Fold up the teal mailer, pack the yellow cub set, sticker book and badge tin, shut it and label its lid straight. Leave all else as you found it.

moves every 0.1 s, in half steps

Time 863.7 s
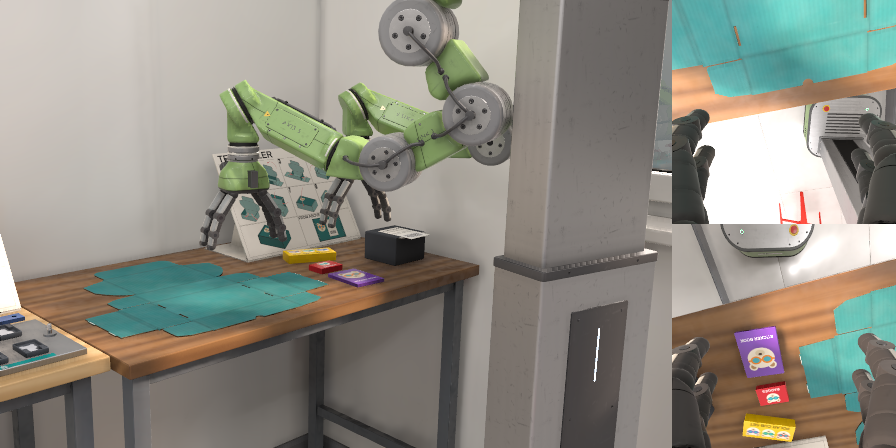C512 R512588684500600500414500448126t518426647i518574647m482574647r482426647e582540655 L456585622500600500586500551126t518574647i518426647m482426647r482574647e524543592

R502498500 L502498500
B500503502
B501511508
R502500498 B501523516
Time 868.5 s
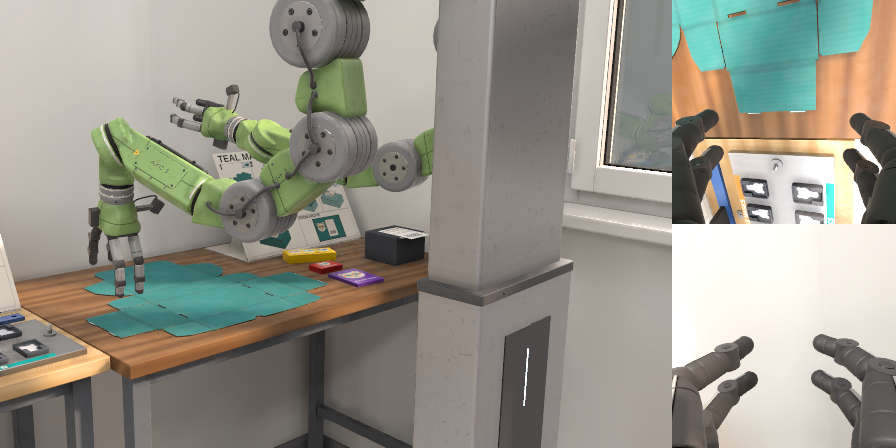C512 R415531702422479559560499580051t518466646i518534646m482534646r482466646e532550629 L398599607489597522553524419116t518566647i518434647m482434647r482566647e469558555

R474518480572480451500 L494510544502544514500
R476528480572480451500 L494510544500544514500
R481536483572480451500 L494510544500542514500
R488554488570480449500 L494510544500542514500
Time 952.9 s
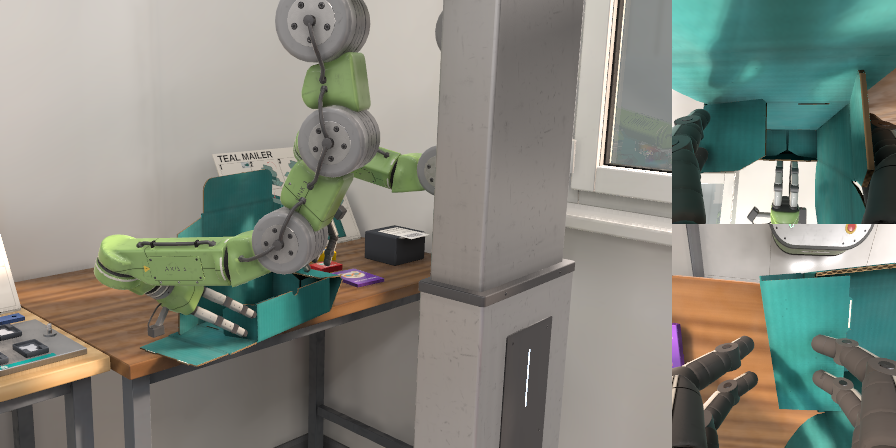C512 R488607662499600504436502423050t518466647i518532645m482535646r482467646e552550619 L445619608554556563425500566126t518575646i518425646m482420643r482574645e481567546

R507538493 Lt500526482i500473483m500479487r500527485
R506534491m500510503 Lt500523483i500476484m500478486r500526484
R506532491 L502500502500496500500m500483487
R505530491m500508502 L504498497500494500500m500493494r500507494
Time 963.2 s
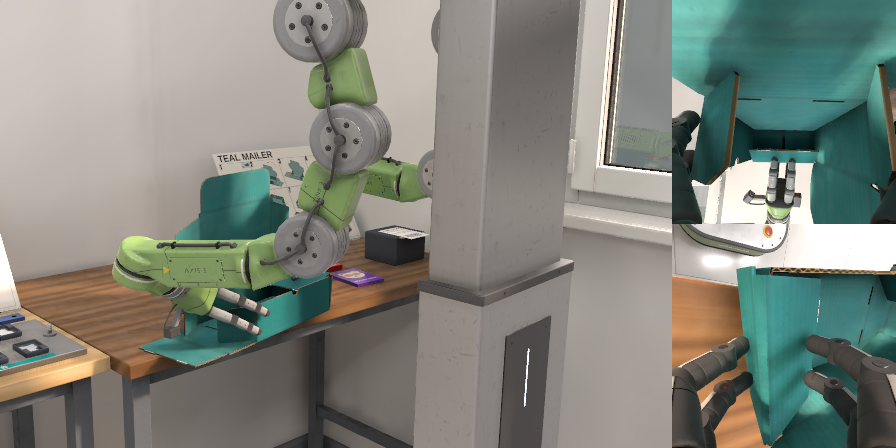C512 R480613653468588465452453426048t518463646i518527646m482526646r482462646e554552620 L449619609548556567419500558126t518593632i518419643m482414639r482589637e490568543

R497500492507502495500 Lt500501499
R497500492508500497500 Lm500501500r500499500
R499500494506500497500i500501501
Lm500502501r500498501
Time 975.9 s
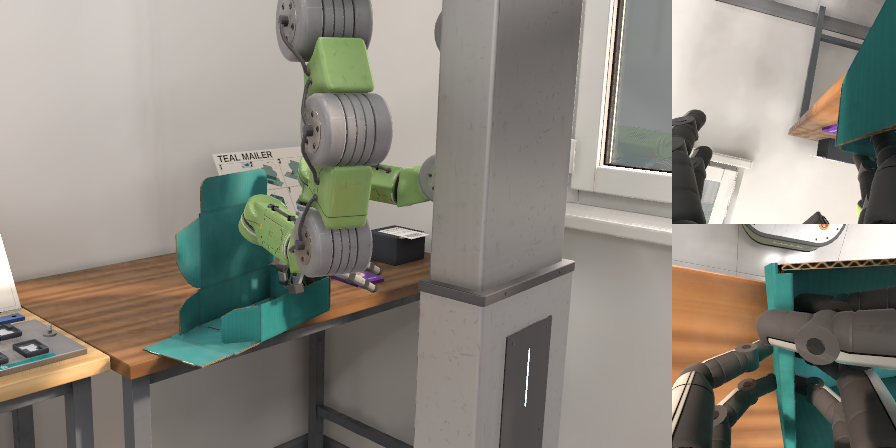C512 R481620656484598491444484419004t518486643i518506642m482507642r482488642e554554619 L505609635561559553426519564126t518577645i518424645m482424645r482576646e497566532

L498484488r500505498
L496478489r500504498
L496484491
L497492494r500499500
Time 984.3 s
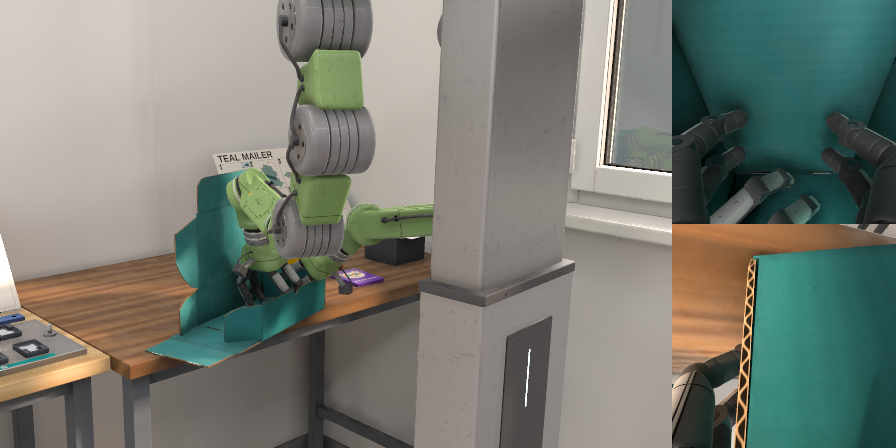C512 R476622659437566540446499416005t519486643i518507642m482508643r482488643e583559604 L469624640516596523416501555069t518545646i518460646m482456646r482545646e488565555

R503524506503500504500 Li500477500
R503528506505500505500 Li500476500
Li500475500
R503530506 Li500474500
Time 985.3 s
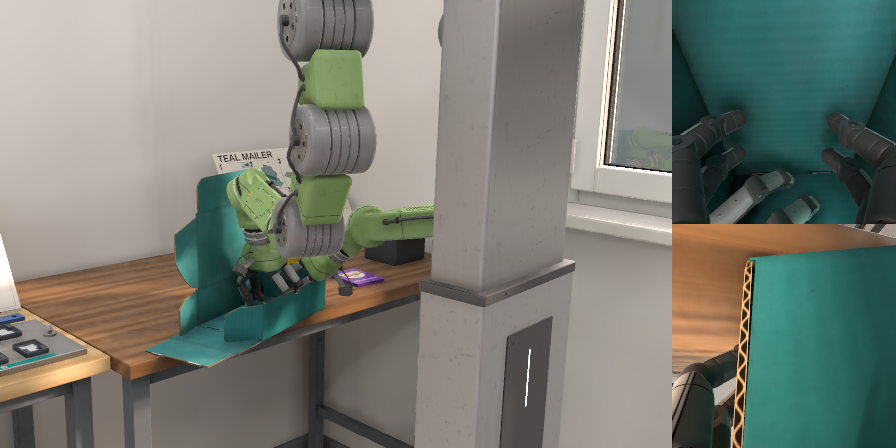C512 R476622659435565540447498416005t519484644i518505642m482507643r482486643e583559604 L469624640515596523417500555070t518545646i518459646m482456646r482545646e488565555

R506538509
Li500470498
R506538509509504506500
hold
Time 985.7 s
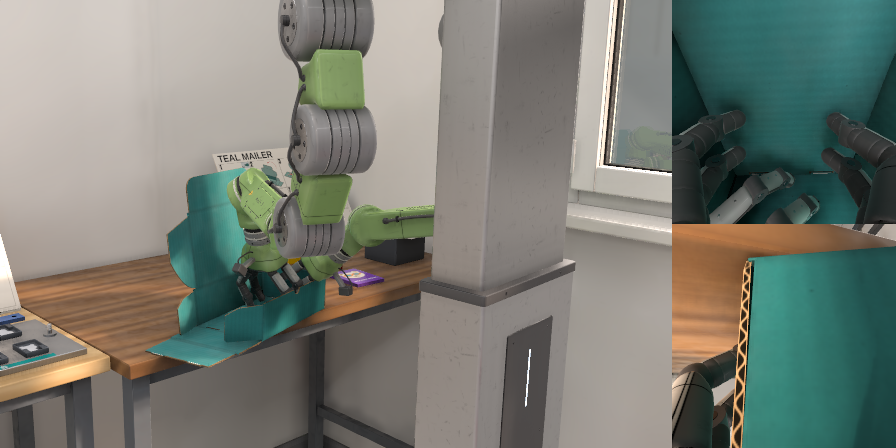C512 R476622659435565539447499415005t519484644i518505642m482506643r482485643e583559604 L469624640515596523417500555071t518545646i518458646m482456646r482545646e488565555

Li500470497
hold
R506542511508506511500 Li500470497
R506546511510506512500 Li500477498
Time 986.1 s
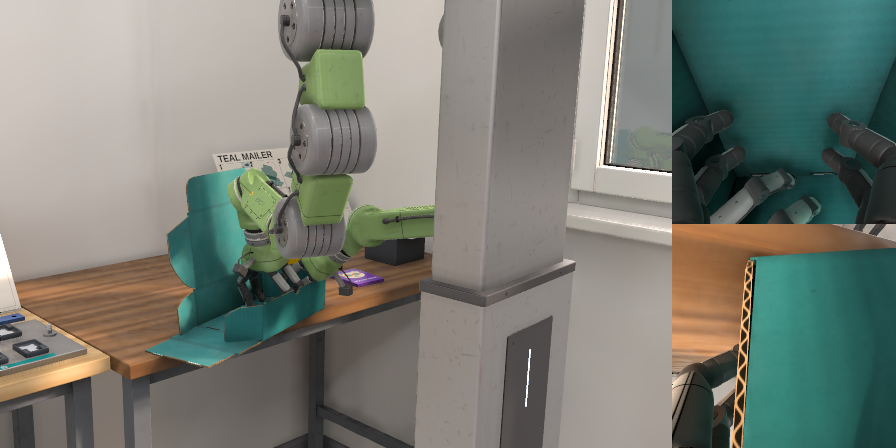C512 R476622659435565539448499415005t519484644i518505642m482506643r482485643e583559604 L469625639515596523417500555084t518546646i518446645m482456646r482545646e488565554

R506548509508506513500 Lt500498500i500488500m500501500r500498500
Rr500509497 Lt500494500i500507502m500508500r500492500
Lt500489500i500519501m500515499r500485499
Lt500484499i500525500m500519498r500481498
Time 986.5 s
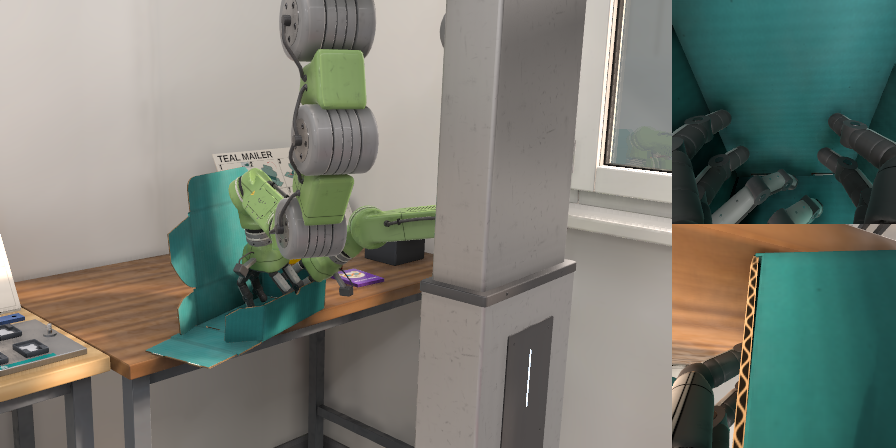C512 R476621659434563541450503414005t519484644i518505642m482505643r482484644e583559604 L469624639514596523417499555085t518546646i518446646m482459646r482541647e488565554

Lt500487500i500520500m500509499r500491499
R508556511500510514500 Lt501493500i500518500m500499500r500501500
R508560511501512518500 Lt501498500i500514500m500492501r500508501
Lt501500500i500512500m500490501r500509501
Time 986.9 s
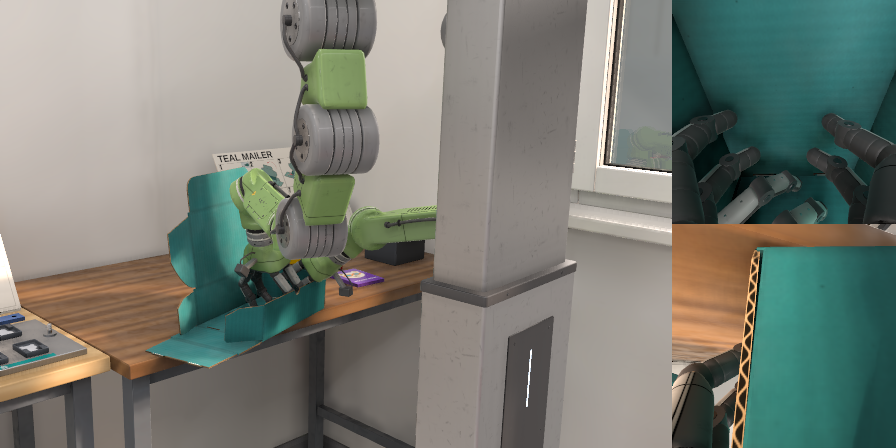C512 R475621659433562541450504413005t519484644i518505642m482505642r482484644e583559604 L470624639514596523417499555074t518541646i518451646m482470645r482530646e488565554

R512566510 Li500509501m500492501r500508501
R512568510494512513500 Lt501501501i500508501m500494501r500506501
Li500507501m500495500r500505500
R492504503500500498500 L492504503500500498500i500507501m500497500
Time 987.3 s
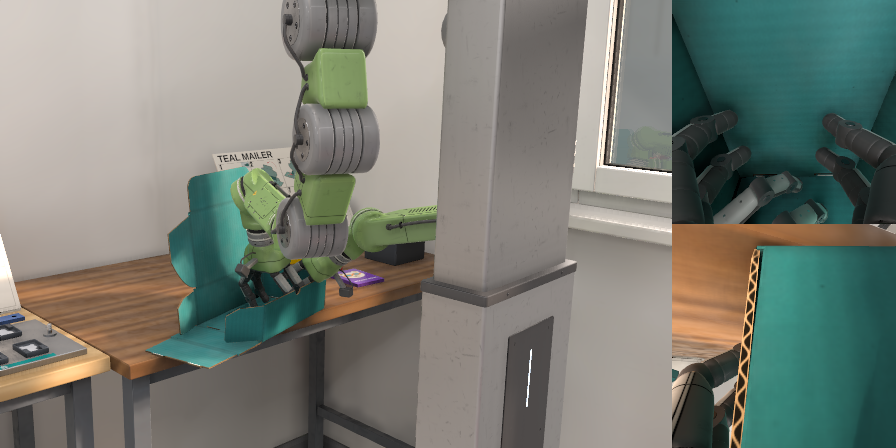C512 R475621659432560542451505413005t519484644i518505642m482504642r482483644e583558604 L470624639514596523417499556073t518541646i518452645m482461647r482539647e488565554

hold
Ri500492496r500513495
Rr500512496
Ri500495498r500511496
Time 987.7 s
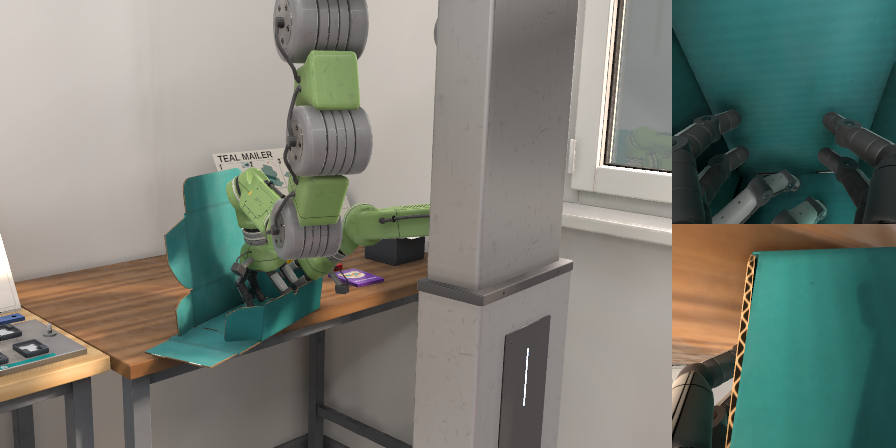C512 R473621659434564540451504413005t519484644i518505642m482504642r482484644e583559604 L468624640515596522417500556071t519542646i518455646m482459646r482541646e488565554

R507502503m500493496r500510496 Lt500501500i500503501m500499500r500501500
Ri500494497m500492496 L502498498t500501500m500498500
Ri500493497 L498496500500496500500i500501500
L494496509502484500500r500501500
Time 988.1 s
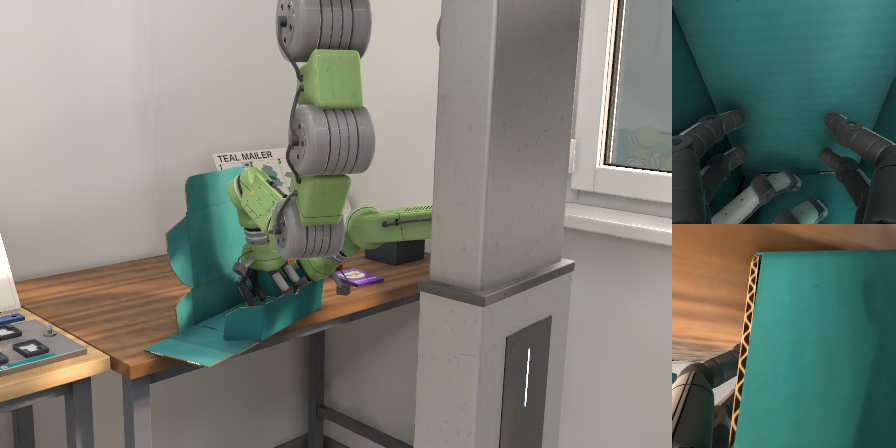C512 R474621659433562541451505413005t519484644i518505642m482504642r482484645e583559604 L469624639515596522417500555070t519543647i518457647m482458646r482542646e488565554

L492500514504478499500t500501500i500498500m500498500r500503500
L495510509502486500500m500498500
L498520502
L500526500t500501500
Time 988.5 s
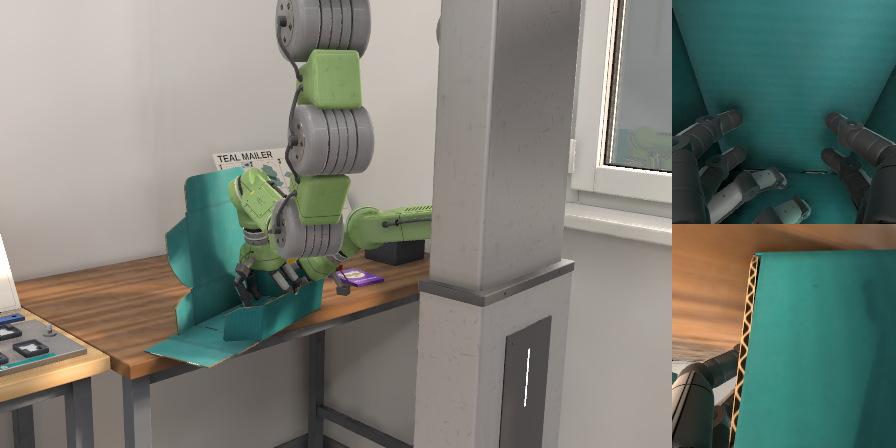C512 R474621659433562542450505413005t519484644i518505642m482504642r482484645e583559604 L467624641512596525411499546072t519543646i518455646m482456646r482544646e488565554

R502502502e500494498 L502534498
R503498506497498496500 L503534495
R502492510492498491500 L503534495t500504500
R500488514492498487500i500492496r500509496 Lt500504501i500502503
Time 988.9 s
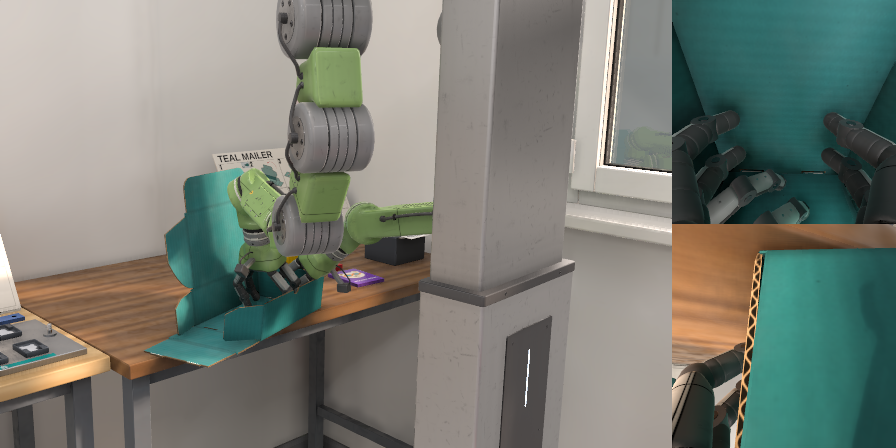C512 R474621659436566539451504413005t519485644i518506643m482505643r482485644e581558604 L467625642512596525411499546073t519542646i518453644m482456646r482544646e487564555

R497486515492498487500i500491495m500490495r500508497 Lt500505501i500503503
R489486516494500489500t500502499i500488494m500488494r500506498
R481486520498502490500i500487493 Lt500506501i500503504
R477486520499502494500
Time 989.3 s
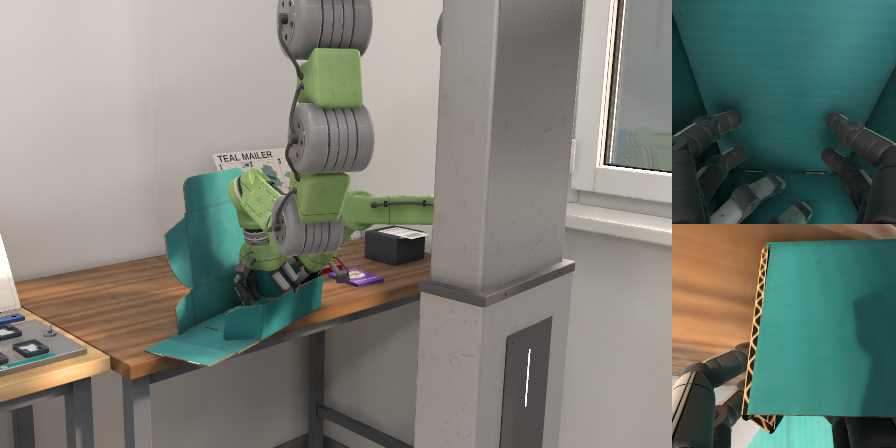C512 R474620661442573535452504413005t519486644i518507644m482506643r482486644e577558606 L467624642512596525411500546072t519545646i518456645m482456646r482545646e487564556

R475486519499500496500i500488493 Li500501504
R475488519r500505498 Lt499502501i500499504
R473490519m500488494 Lt499500501i500497504
R473490521i500489494 L501536486500502502500i500494503
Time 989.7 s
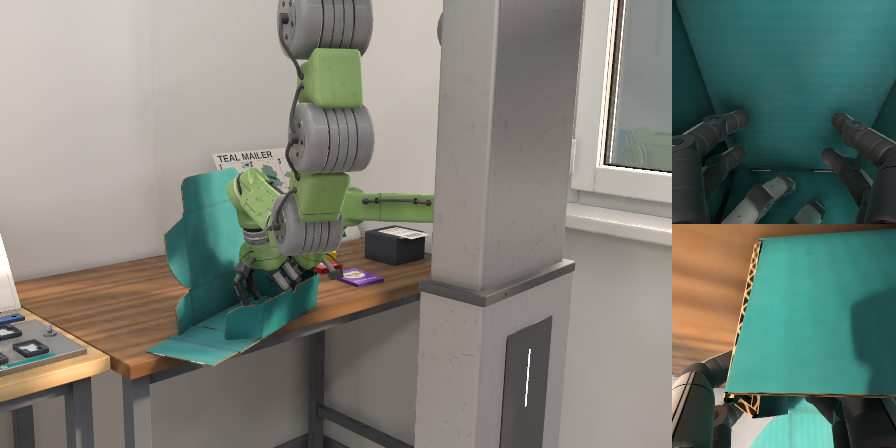C512 R471620662444575535452504412005t519485644i518506643m482507642r482486644e574558608 L467624643513596525411500545071t518550647i518462646m482456646r482545646e487564556

R475492521 Lt500496500i500491503
R479492518m500489495r500504499 Lt500495500i500488503
R484490515t500504498i500492496m500491496r500508497 L503536483t500495500i500485503
Rm500491497 Lt501496500i500483503
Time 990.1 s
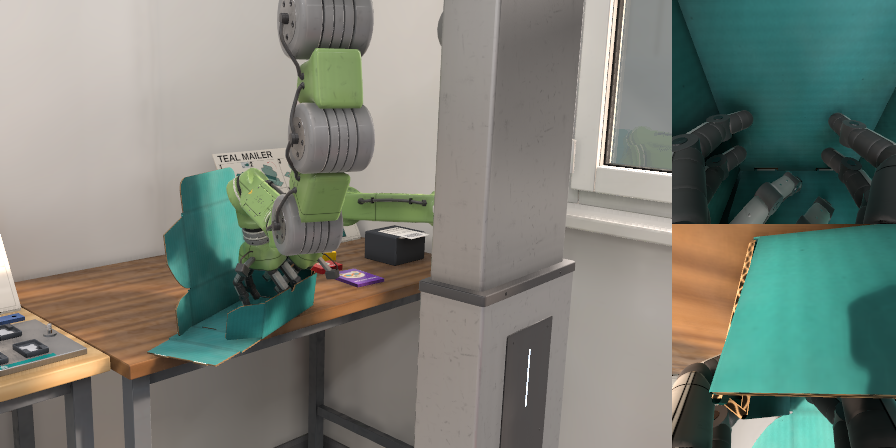C512 R469620663444575535452504412005t519485644i518506642m482507642r482487643e572559608 L467624643513596526410500545066t518547647i518465646m482457646r482545646e487564556

Lt501496499i500481502m500498500
R488492512m500490496r500506497 L503534483i500492501m500504500r500496500
R495494509505502503500i500491496m500489496 L506528487500502502500t500495500i500495501r500495500
R501496506507502505500 L506518489t500497500i500500501m500504500
R507498503505500505500 L507508495502500502500t500483499i500521497m500521497r500478497
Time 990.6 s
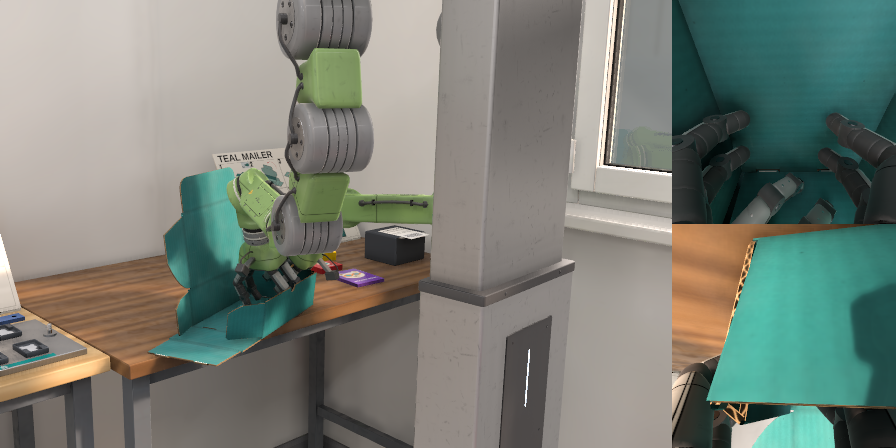C512 R469620663443573537451505413005t519486643i518507643m482508643r482487643e573559608 L467624643513596526411500545066t518544646i518462646m482461647r482541646e487564556

R511498502503498504500t499503499m500489495 L502500502500498500500t500471494i500536490m500536490r500464490
R513494506498492498500r500507497 L486496513495494497500t500472494i500534490m500534489r500465490
R511492506493486495500i500493497m500491496 L475496521493492495500t500508501i500484503m500486502r500514502
R507494503r500509497 L482504513t500520505i500470508m500471507r500528507
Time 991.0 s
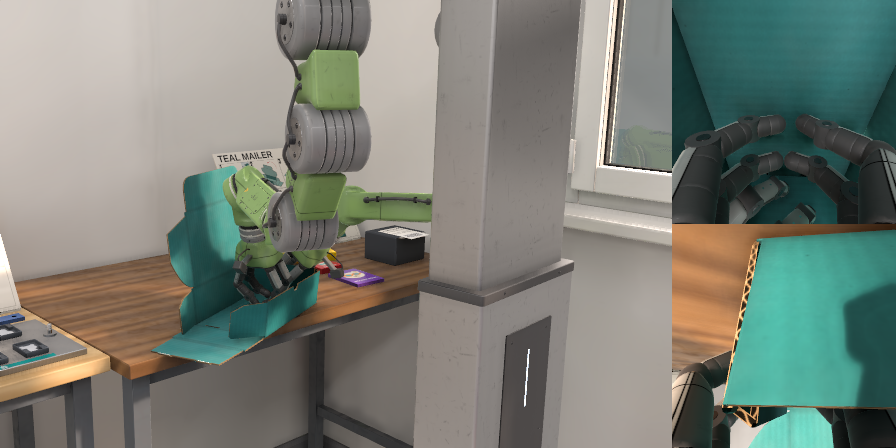C512 R471619664441574532456504410005t518485644i518506642m482506643r482485643e574558606 L465624646514596523409504541012t518519642i518491639m482490639r482510640e485563560

R502498500 L494510501t500521504
Lt500513502
R501496496i500492496 L502498498t501514502i500495500
Lt501514502
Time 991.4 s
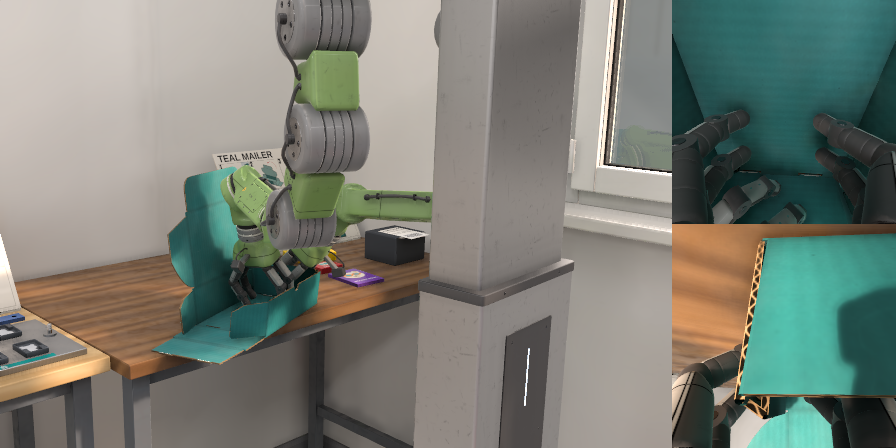C512 R471619664441575531457504410005t518485644i518506643m482506643r482485644e573558606 L464624646514596523409503541058t518536646i518461647m482461647r482539647e485563561

Lt501511501
hold
hold
R497498496495498497500 L497508496500500498500t500503500
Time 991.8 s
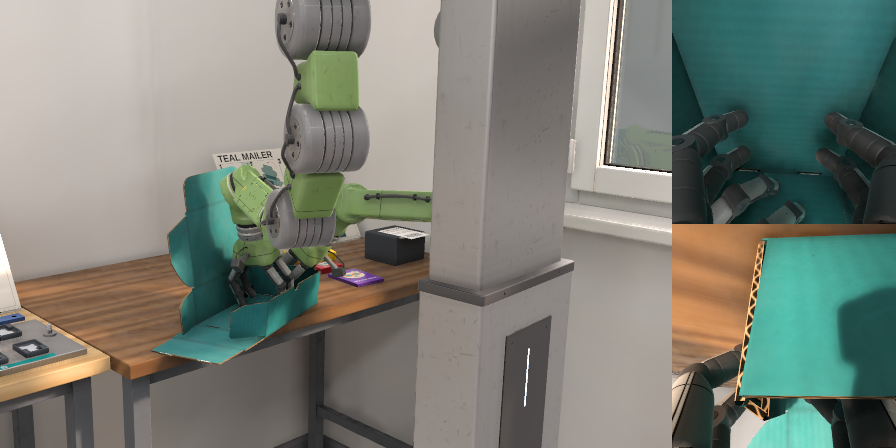C512 R471619664441575531457504410005t518485644i518506643m482506643r482485644e574558606 L464624647514596523409503541067t519543647i518460647m482460647r482539647e485563561

R493496495491498494500 L495514495t500502500
Rr500510496 L497526494498500498500t500501500
L499536494
Ri500493496m500493496 L503536493t500502501
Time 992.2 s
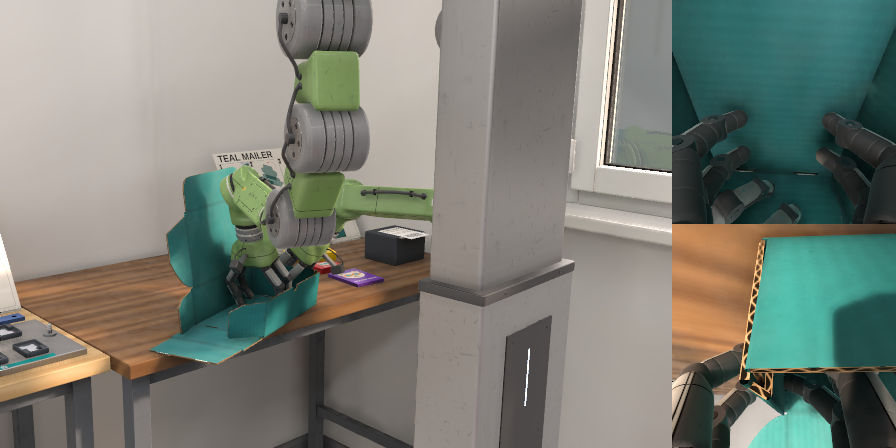C512 R471620664443578527458501409005t518484644i518505643m482505643r482484644e571558607 L463624647512597523408502540065t519541646i518460647m482460647r482539647e484563562

R496496499
R496496499500498498500i499494497 L505534491t499503502
Rt501506498 L505534491499502492500i500502501
R496496499500500500500m499494497r499512495 Lt499503503
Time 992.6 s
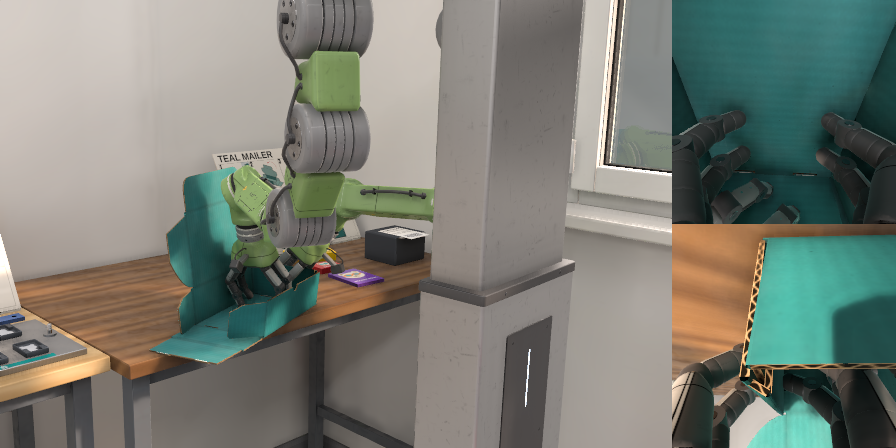C512 R471619664444578527459501409005t518484644i518505642m482505642r482484644e571558608 L463625647512597523408502540065t518540645i518459646m482460647r482539647e484563562

Rm499494497r499512495 Li500503501
Rm499494497r499512495
Rt500505498i499496498m499496498r499509497 Li500504501
R494496501498498500500t500504498i499498498m499497498r499508497 Lt500504502
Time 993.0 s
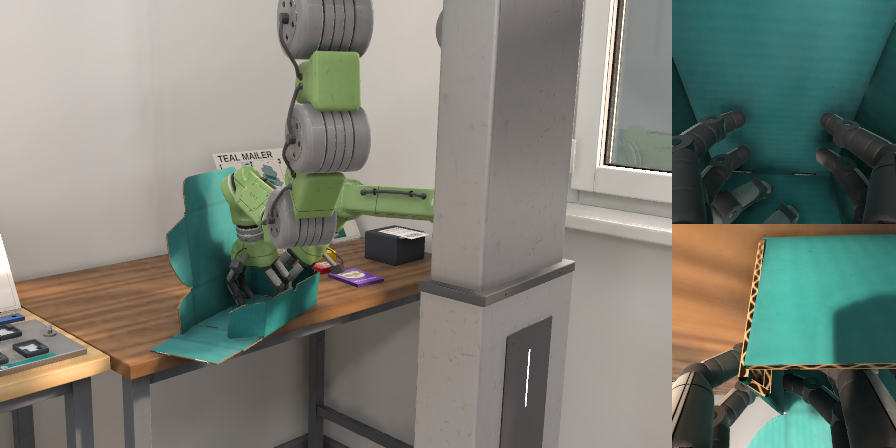C512 R471619664443578527458501409005t519484645i518505642m482505642r482484644e571558608 L462624647511597523408501539065t518539646i518459646m482460647r482539647e485563562

R490496502t500503498i499499499m499499499r499506497 Li500505501
R483498505494498491500t500502499i499500500r499507498
R475498509490498479500i499500500m499500500r499506498
R472498511487500472500t500502500m499501501
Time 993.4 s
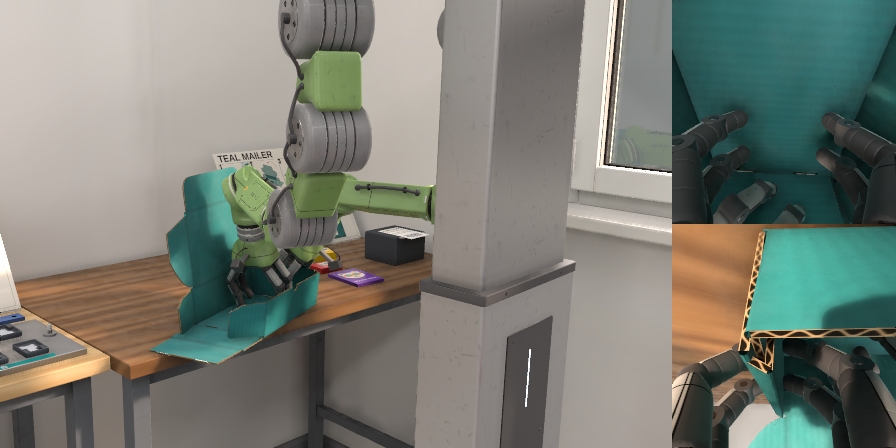C512 R470619664448582523459500409007t519483644i518506643m482505642r482483644e566558610 L463624647511597523408501540065t518541647i518460647m482460647r482539647e485563562

R472500511485500470500i499500500r499506498
R472500511484500468500t499501499i499500500m499500500r499505498
R473498511487498472500r499505499 Lt500502502i500504500
R477498508496498491500
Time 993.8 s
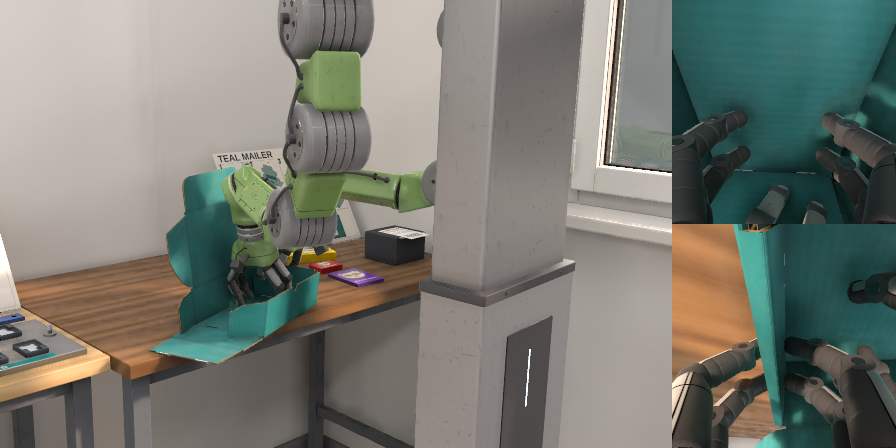C512 R466619666467593515459500409009t519482644i518508643m482507643r482483644e553556618 L463624647511597523408501540065t518540647i518460647m482460647r482539647e485563562

R483502505506500511500t500501500r499505499 Lt500502501
R487504504512500524500t500504499i499496499m499497499r499508498
R487504504515502530500t500504500m499497500r499508498
R487504504516502532500m499497500r499509498 Li500505500
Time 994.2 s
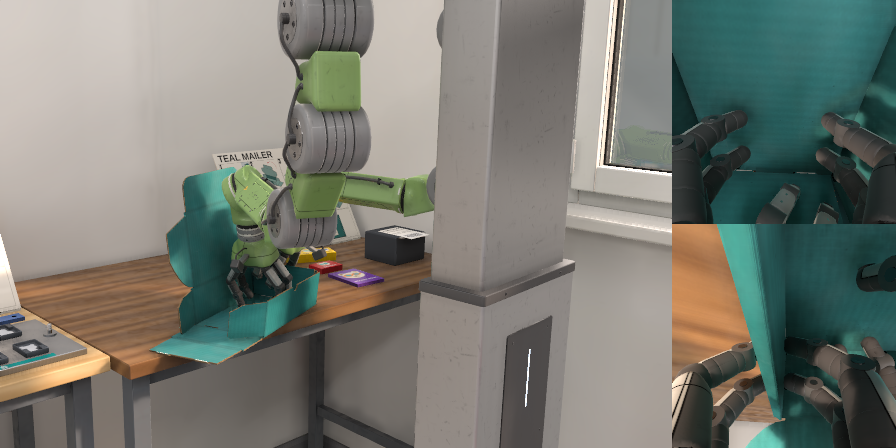C512 R464619667455587521459501409008t518483644i518507643m482506643r482483645e558558616 L463624647511597523408501540064t518540647i518460646m482460647r482539647e485563562

R487504504515500530500i499497500m499498500r499508498
R489502504509500519500i499498500m499498499r499508497
Ri499498500m499498499r499508497 Lt500501501
Ri499498499m499498499r499508497
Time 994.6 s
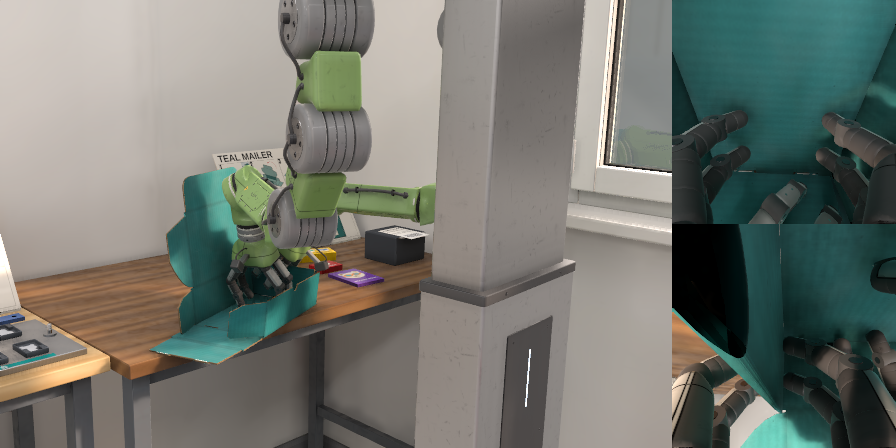C512 R463619667444578527458501409007t518483645i518506643m482506643r482483645e563559613 L463624647511597523408501540064t519541647i518460646m482460647r482539647e485563562

Ri499498499m499498499r499508497
R492500501500498502500i499498499m499498499r499507497 Lt499500502
R496500501501498504500i499498499m499498499r499507497
R502500500503500506500i499498499m499498499r499508497
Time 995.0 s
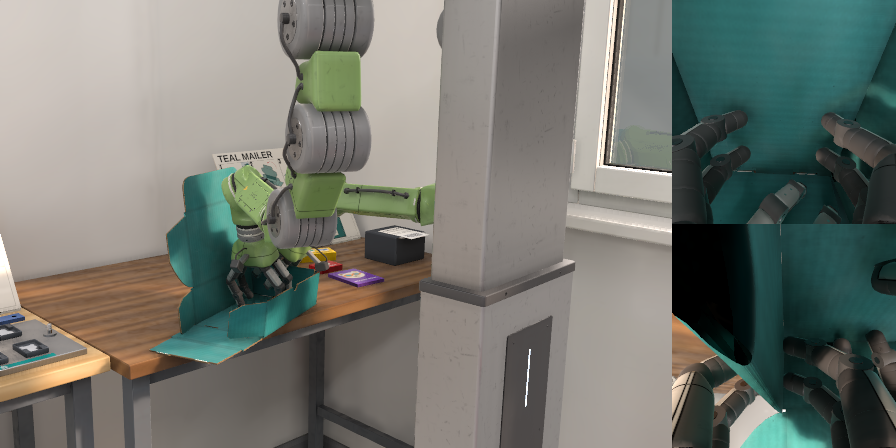C512 R463619667443578527459501409007t518483645i518506643m482506643r482483645e563559612 L463624647511597523408501540064t518540647i518460646m482460647r482539647e485563562

R506500497503502508500i499498499m499498499r499508497
R508502497503500508500i499497499m499497499r499508497
R509504496503500506500i499497499m499498499r499508497 Li500506501
R509506496503500506500i499497499m499497499r499507497
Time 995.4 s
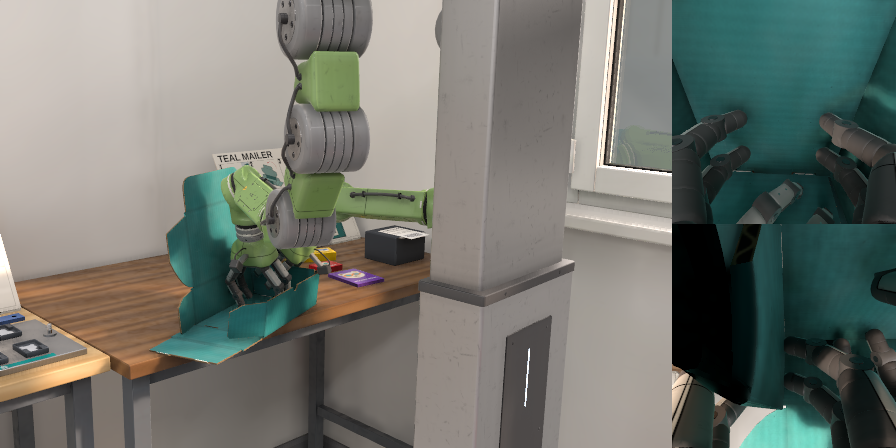C512 R464619667440574529458501409008t518483645i518507644m482506644r482483645e567559610 L462624647511597523408501539063t518539647i518460646m482460647r482539647e485563561

R509508496503500506500i499497499m499497499r499507498 Lt501502501
R508508499503500506500i499497499m499497499r499507498 Lt501502501
R508508499i499497499m499497499r499507498 Lt501502501
Ri499496498m499497498r499507497
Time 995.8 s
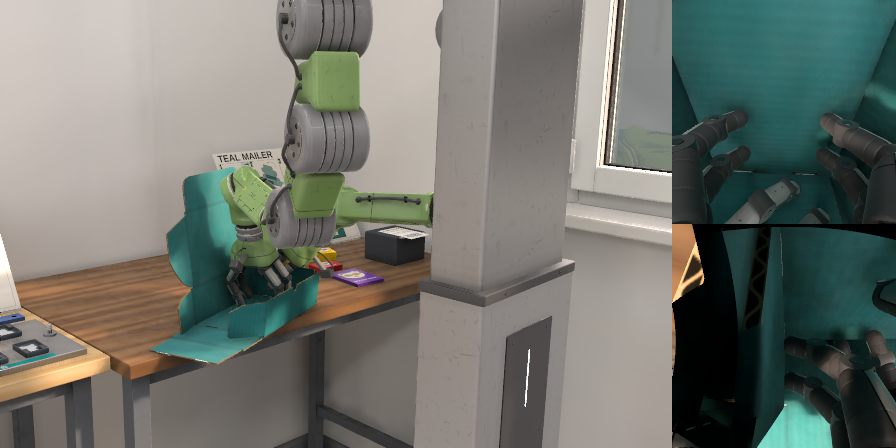C512 R465619667436571531458502409007t518484645i518507644m482506644r482484645e569560609 L462624647511597523408501540063t518539647i518460647m482460647r482539647e484563562

Ri499496498m499496498r499506497
Ri499496498m499496498r499506497
Ri499496499m499496498r499506498
R502510500500500500500t501502499i499497499m499496498r499506498 Li500506500
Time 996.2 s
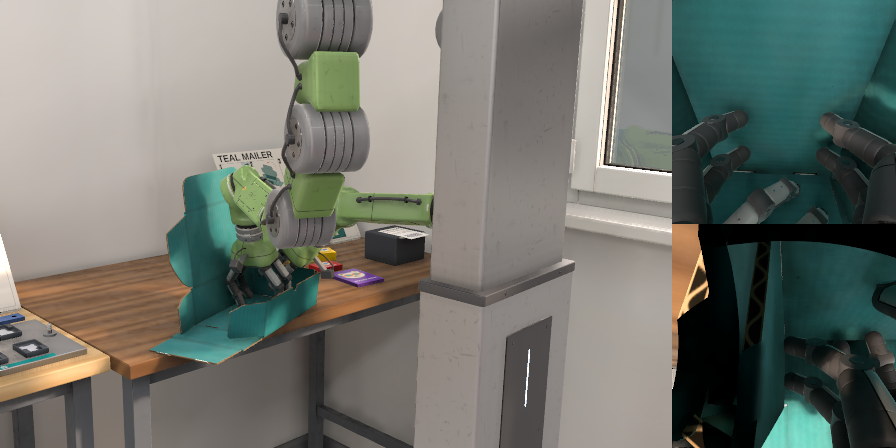C512 R465619667436571531458502409007t518484645i518507644m482506644r482484644e569560609 L462624647512597523408501540063t518539646i518460647m482460647r482539647e484563562

R502514500500500502500i499497499m499496498r499506498 Lt501502502
R504518499500500502500i499497498m499496498r499506498
R504520499500500502500i499497498m499496498r499506498 Li500505500
R502522500500500502500i499497499m499497499r499506498
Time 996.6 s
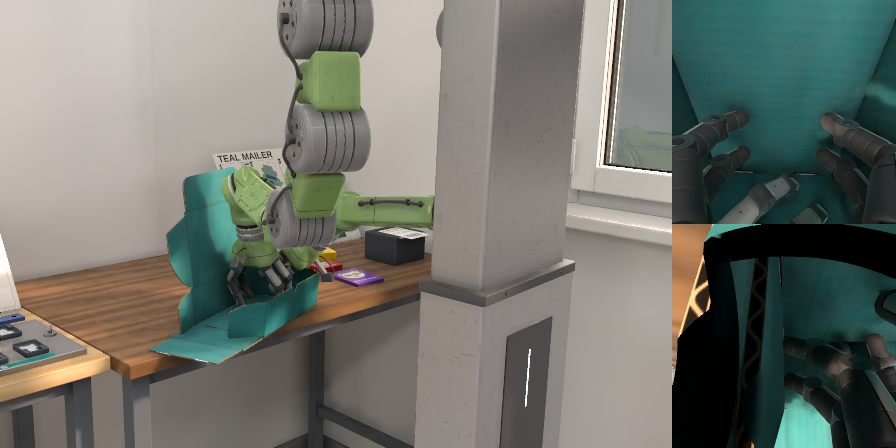C512 R465620667434569532458501409006t519484645i518506643m482506643r482484644e570560608 L463624647511597523408501540063t519540647i518461647m482460647r482539647e485563562

R502522500500500502500i499498499m499497499r499506498 Lt500502501
R502522500500500502500i499498499m499497499r499506498
R502524500i499498499m499497498r499506498
Ri499498499m499497498r499506498 Lt500501501
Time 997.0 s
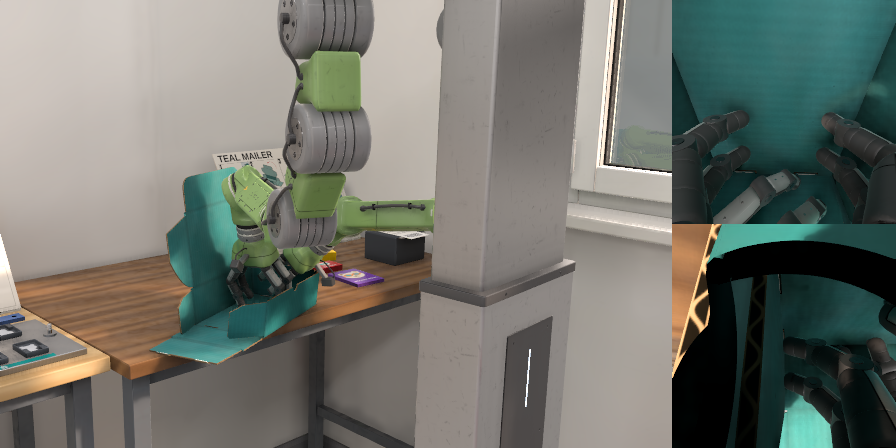C512 R465621667433567532458501409006t519484645i518506643m482506643r482485644e570561608 L463624647511597523408501540063t518541647i518462646m482460647r482539647e485563562

Ri499498499m499497498r499506498
R502522500500500500500i499498499m499497499r499506498 Li500503500
Ri499498499m499497499r499506498 Lt501500501
Ri499498499m499497499r499505498
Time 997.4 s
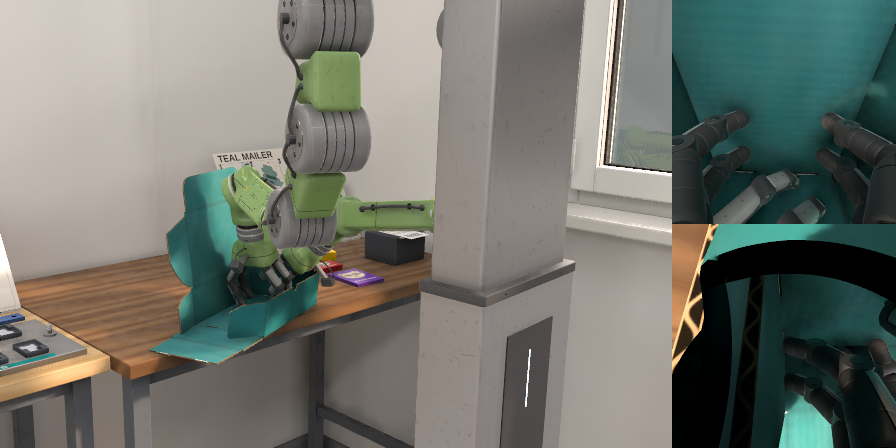C512 R465622667434567533457502410006t519484645i518506643m482506643r482485644e570561608 L463624647511597523408501540063t518540646i518461646m482460647r482539647e485563562

Ri499497499m499496499r499505498 Li500503501
R502522500501500504500i499497500m499496499r499505499
R500522500501500506500i499497500m499496499r499505499 Lt500500502i500503501
R500524500501498506500t499502499i500497499r500504499 Lt500499502
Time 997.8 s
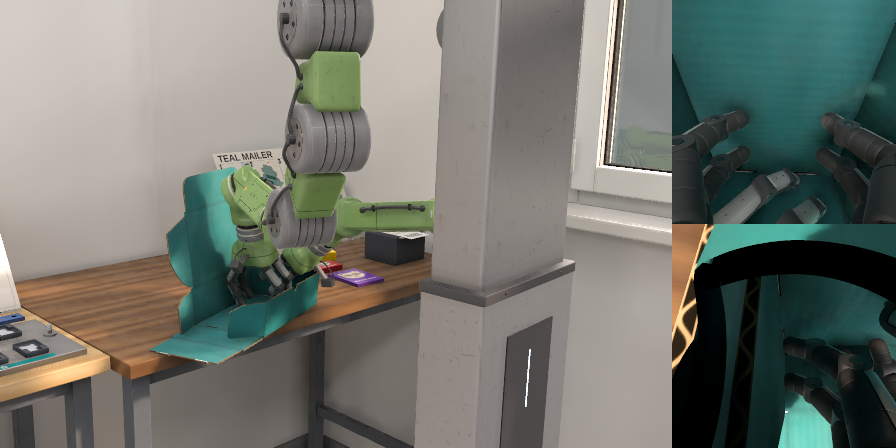C512 R465622667433566533457502410006t519484645i518506644m482506643r482484644e570561608 L463624647511597523409501540063t518540647i518461646m482460647r482539647e484563562

R500526500501498508500 Li500502501
hold
hold
Lt501499501
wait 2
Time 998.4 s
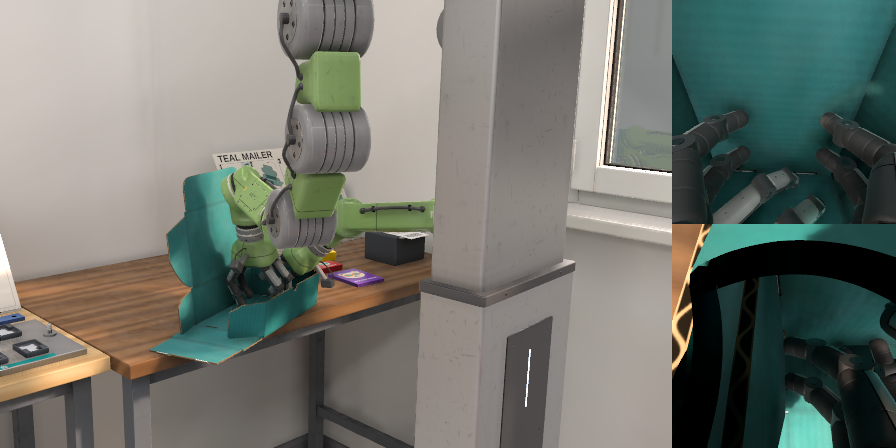C512 R465622667433566534456502410006t518484644i518506643m482506643r482485644e570561608 L463624647511597524408501540063t518540647i518461647m482460647r482539647e484563562

R500528500502496510500 Li500502500
R498530500504496511500
R498532502504496511500 Lt501499500
R498534500502496514500 Li500501500
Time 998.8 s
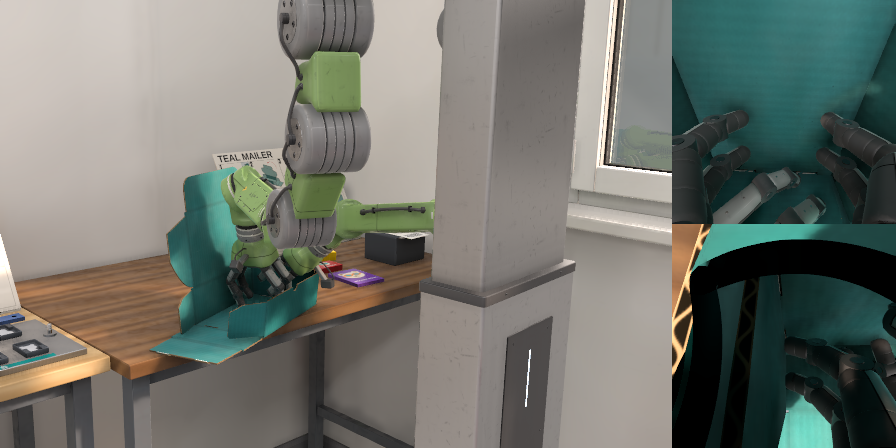C512 R465622667433565535456503410006t518485644i518507643m482507644r482485644e570561608 L463624647511596524408501540063t518540647i518461647m482460647r482539647e484563562

hold
R498534498497496517500
Ri500494498
Li500501501
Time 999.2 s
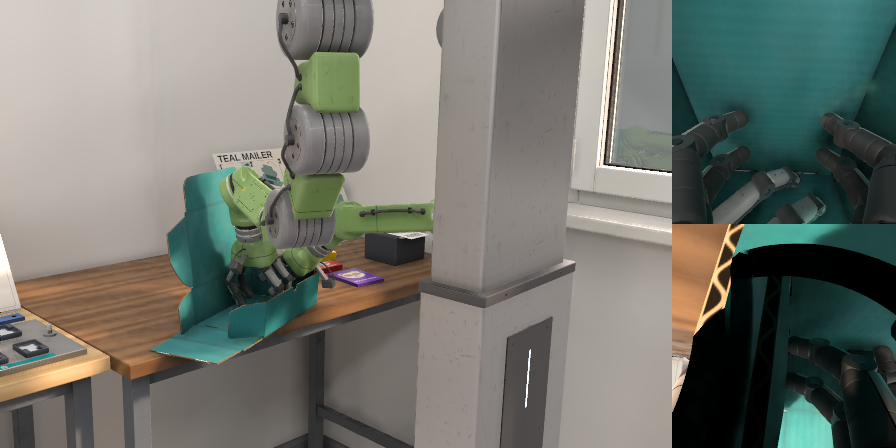C512 R465622667434565538458510410007t518486644i518510644m482507644r482485644e570561608 L463624647512596524409501540063t518540646i518461646m482460647r482539647e484563562

hold
hold
Rr500504499 Lt501498502
R497504509498500500500 L497504509498500500500i500500501
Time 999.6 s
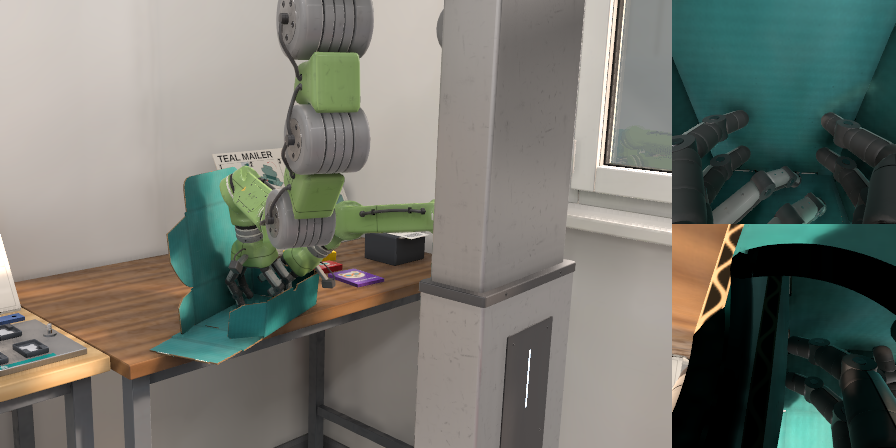C512 R466622668435566538458511410008t518486644i518510644m482507644r482485644e570561608 L463624647512596524409501540063t518539647i518461647m482460647r482539647e484563562

hold
R492506499 L499506506
Ri500497499m500497499r500505498 L504506497501500496500t500501500
hold
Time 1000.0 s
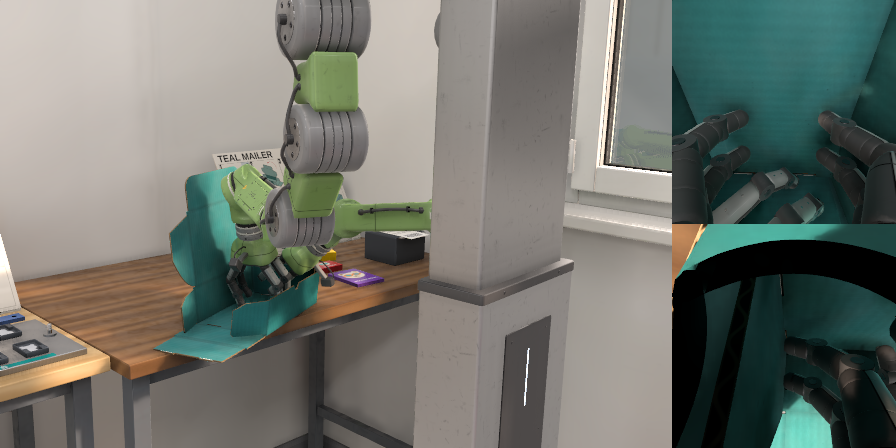C512 R465622669434566537458509410006t518485644i518507643m482506643r482484645e571561608 L462624648511597523408500540061t520538648i518461647m482460647r482539647e484563562

R501510492501498506500t500502500r500506498 L505512493t499502500
R500524486497496515500i500498500 L508526486499502492500
R499536484494496521500i500499500m500499499 L511538482498502488500t499501500
R502538487497498515500t500504499i500497499m500498499 L511540484t499500500i500498500
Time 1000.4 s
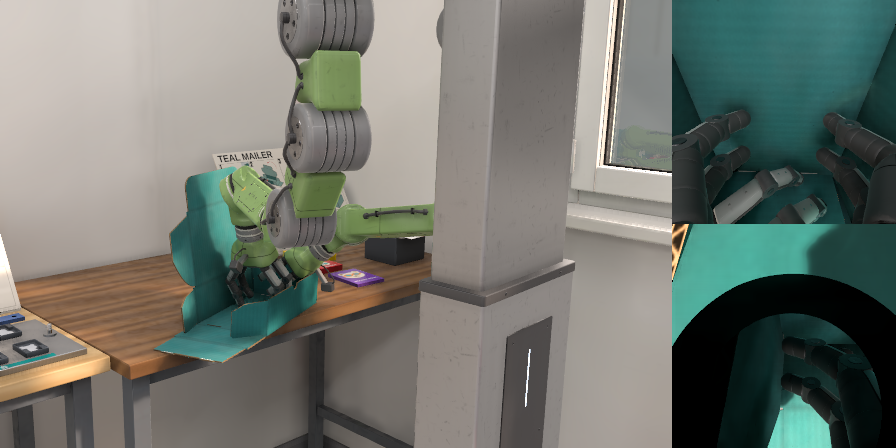C512 R465622668429560535457503410009t518480646i518506643m482504643r482480646e571561608 L463624647513596525409502540064t518543647i518463647m482460647r482539647e484563562

L508540486
R500536488r500509497 Lt500496500i500496500
Lt501495500i500496500
R500534486500494510500 Lt501494501
